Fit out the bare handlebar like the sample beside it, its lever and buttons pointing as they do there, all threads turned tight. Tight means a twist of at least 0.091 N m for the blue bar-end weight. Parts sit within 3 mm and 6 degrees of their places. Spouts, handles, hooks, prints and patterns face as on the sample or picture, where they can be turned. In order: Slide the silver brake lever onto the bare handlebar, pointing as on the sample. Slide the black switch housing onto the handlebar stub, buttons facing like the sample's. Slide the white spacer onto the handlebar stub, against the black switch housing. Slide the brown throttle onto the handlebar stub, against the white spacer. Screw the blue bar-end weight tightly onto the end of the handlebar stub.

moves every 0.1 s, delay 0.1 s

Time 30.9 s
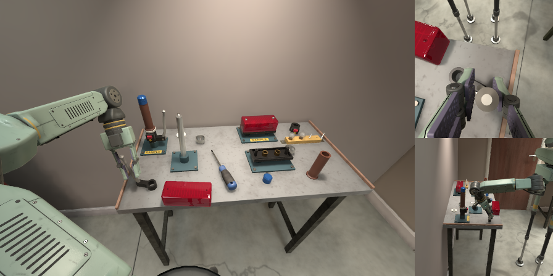C540 R434611339524584452405509469025e417543280

hold
hold
hold
hold
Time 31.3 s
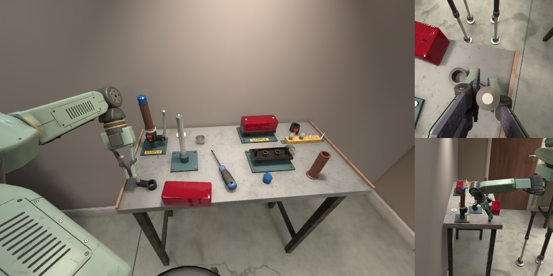C540 R434611339524584451405509469010e417543280

hold
hold
hold
hold
R501490500501502500500
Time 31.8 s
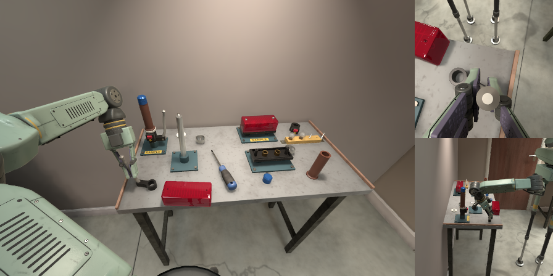C540 R434611339524584451405509469009e417543280

R502481501502504501500
R505476503505508502500
R508475504508512503500e504487494
R509478505509515503500e500493493
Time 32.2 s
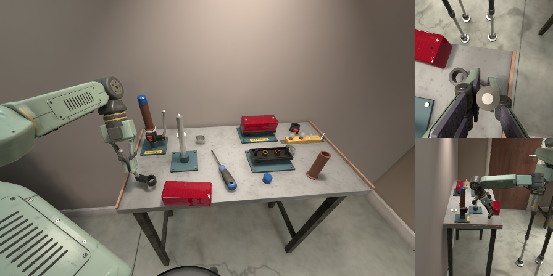C540 R436602340516588455402508481009e419538278

R509482505509516503500e499495493
R509486506510516502500e496502494
R510487506510516501500e495505493
R510488506509516501500e497502494
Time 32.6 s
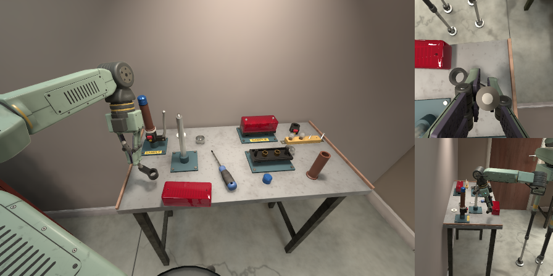C540 R440595343503594466400505506009e418538275

R510488506509517500500e500497495
R511487506508517499500
R511487506507517499500
R512487506506518499500
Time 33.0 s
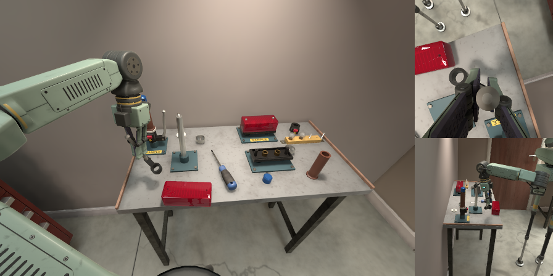C540 R444590346496598478405503531009e418536274

R512487506505519498500
R512487506504519498500
R511487506503519499500
R511487506502519499500
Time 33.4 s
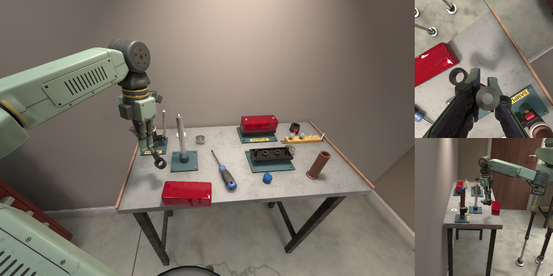C540 R449584348493599486418502557009e418536274

R512487506501519499500
R512487506500518499500
R512487506500519500500
R512487506500519500500
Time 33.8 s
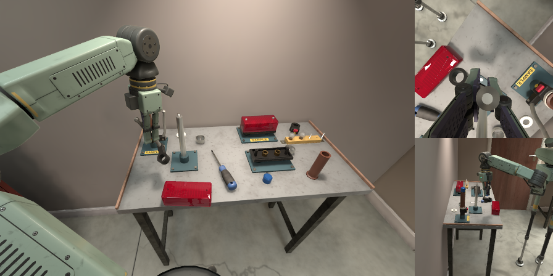C540 R454579351490599489437502577009e420536278

R512486506500519500500
R511487506500519500500
R511487506500519500500
R512487506500519500500
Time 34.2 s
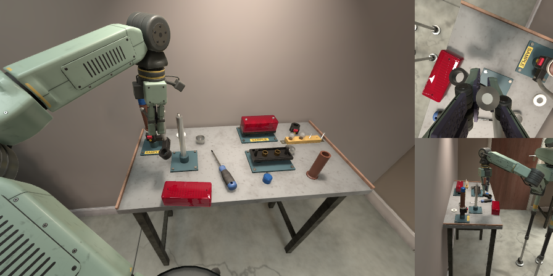C540 R459573353488599493462502592009e422535283

R512487506500519500500
R512486506500519500500
R512486506500519500500
R512487506500519501500
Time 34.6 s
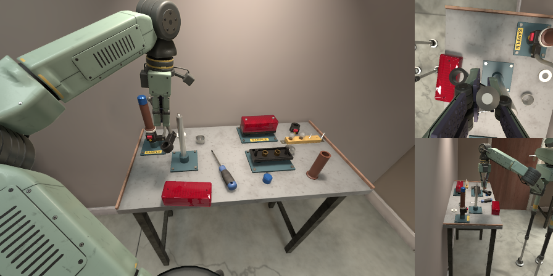C540 R465567356486599496490502599009e425535287

R511487506500519502500
R511487506500518504500
R511487505500518504500
R512487505500518505500
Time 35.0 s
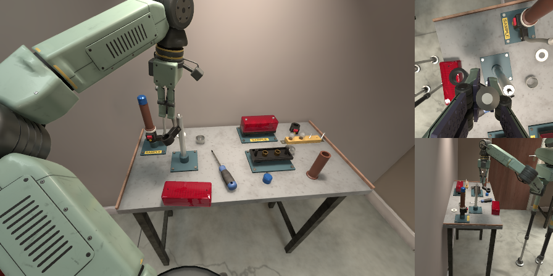C540 R469562359481598501517503598009e429533291

R511487506501518506500
R510488506501518507500
R510488506502518507500
R510488506503517508500
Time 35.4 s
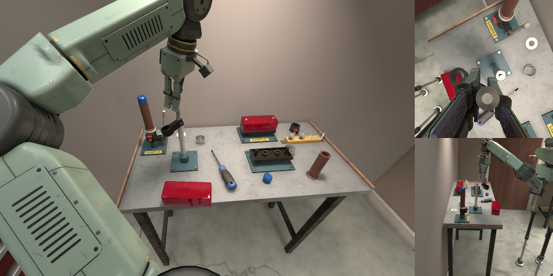C540 R474556361472596509543504590009e433530294

R510488505503516508500
R510488505504517509500
R511489506505517508500
R512490507505517508500
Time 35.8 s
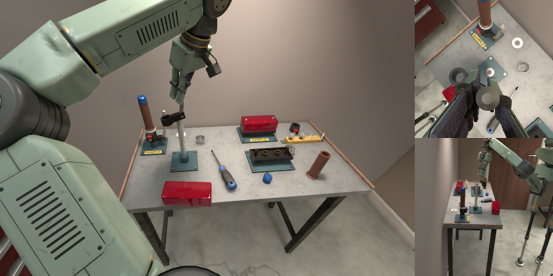C540 R478551364465591522564506577009e436527294

R512492507505516507500
R514494508505516506500
R515497508505516505500
R516501508504513503500
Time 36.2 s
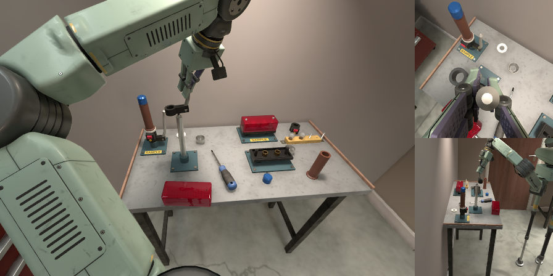C540 R484549367463585538580508560009e437526295

R514504507502509501500
R508503504
R502501501500501500500
R500500500
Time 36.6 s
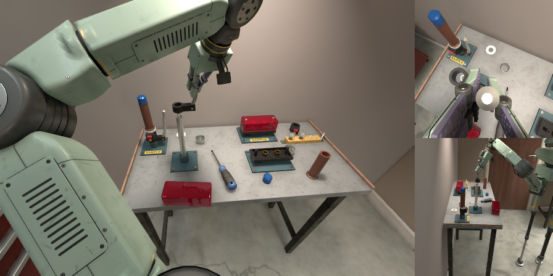C540 R488550369466584542584508553009e438527296

hold
R500501500
R499507501
R498513502499500500500
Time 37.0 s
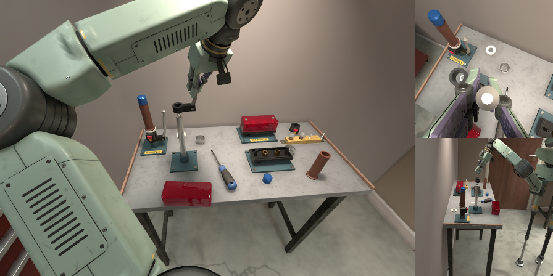C540 R488551369466584542584508553009e437528296

R498515502
R500514501
R500516500
R500520499
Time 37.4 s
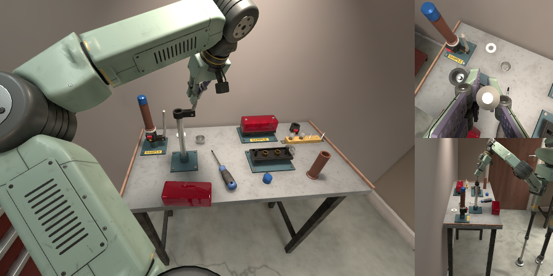C540 R488558370466584542584508553009e435530297

R499529500
R500537500
R500542500
R500544500
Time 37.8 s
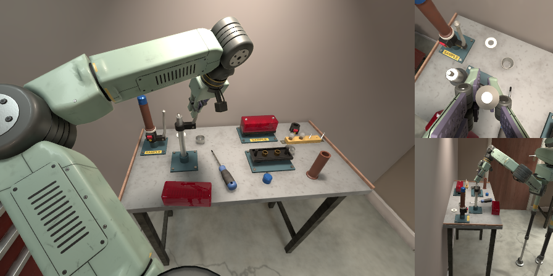C540 R488573370466584542584508553009e432536298

R500544500
R500544500
R500542500
R500537499
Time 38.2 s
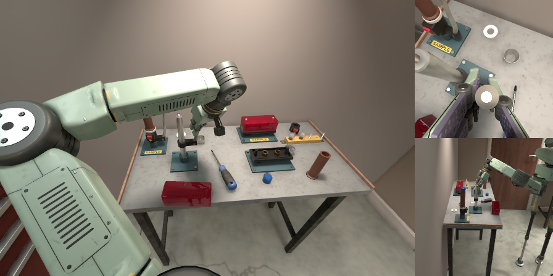C540 R488592370466584542584508553009e430543300

R500528499
R500518500e498511504
R500509500
hold
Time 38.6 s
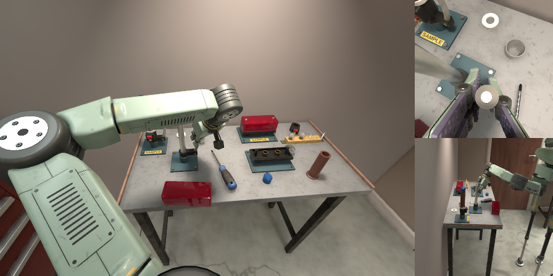C540 R488601370466584542584508553009e429547302

hold
R499500500500499500523
hold
hold
R500500500
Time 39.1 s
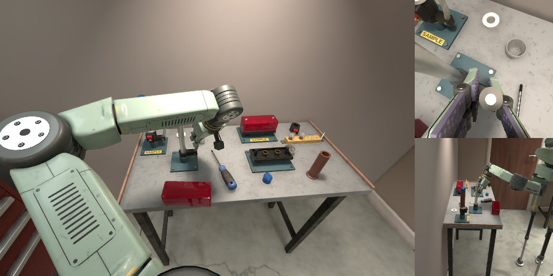C540 R487601370465584542584508554019e429547302

hold
hold
hold
hold
R506498493
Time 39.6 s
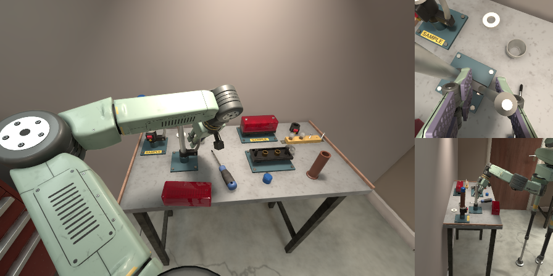C540 R487601370465584541584508554032e429547302

R513496485
R523493478500501500500
R533491475500502500500
R543491485501503500500
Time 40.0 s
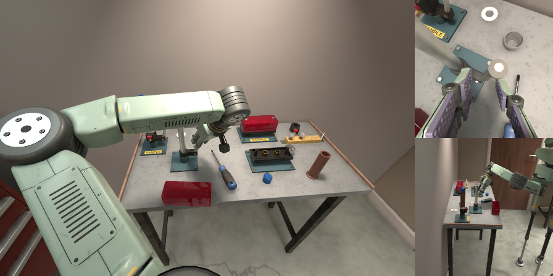C540 R495599363466584542585508553032e433543304

R548492499501504500504
R551493512500506500500
R550494520500507500506e539500528
R549495524501507499500e538503526
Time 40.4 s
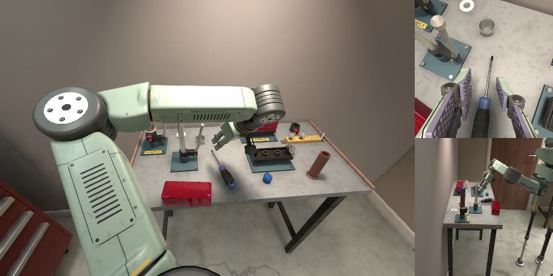C540 R515595364469584545588508547038e449541316

R549495525501507499500e539503523
R548495524501507499500
R548496524501507499504
R549495525502507499500
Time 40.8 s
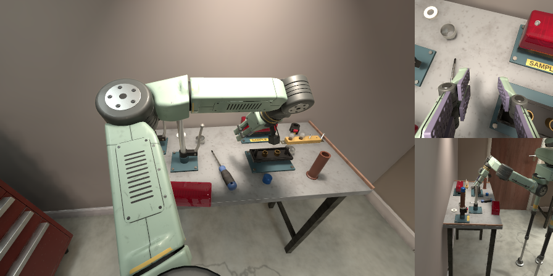C540 R536594374474583548592507538039e466542325

R549495525502507499503
R549495525502507499500
R548495525501507499500
R548496525501508499500
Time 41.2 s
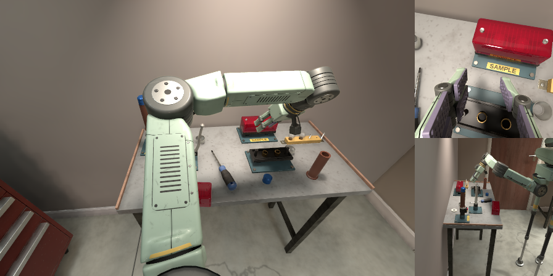C540 R555592383478583552595506530045e481543328

R548498524502509499506
R548504524502510499500
R547511524502512498508
R545519525502514498500
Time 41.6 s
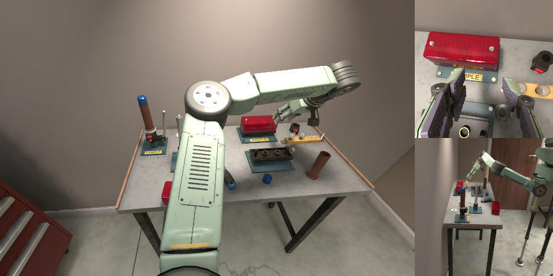C540 R578592395487583555599505517052e503548331

R543524523503516498507
R540526521503516498500
R538525520502516497504
R529520516502512498500
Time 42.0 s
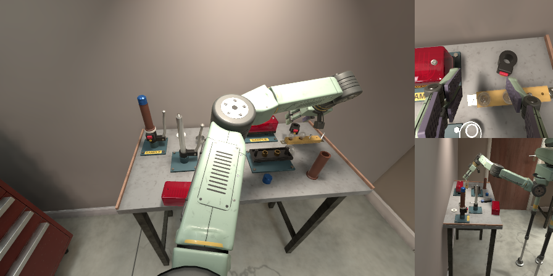C540 R597602404501581558600502495062e514557331

R519514511502509499500
R509507506501505499500
hold
hold
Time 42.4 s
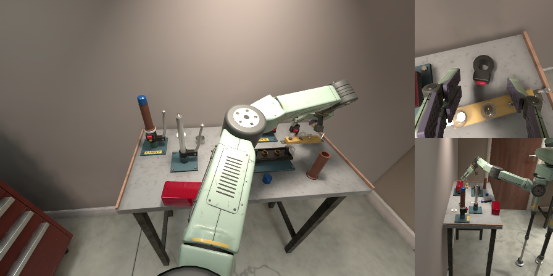C540 R604607408509581558599501484063e518560331

hold
hold
R500504504
R501510509500500500496
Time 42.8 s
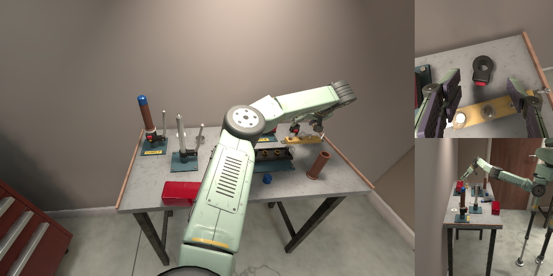C540 R604607408509580559599500484063e518561331

R502518515
R502522518500500499490
R502524519
R502521516
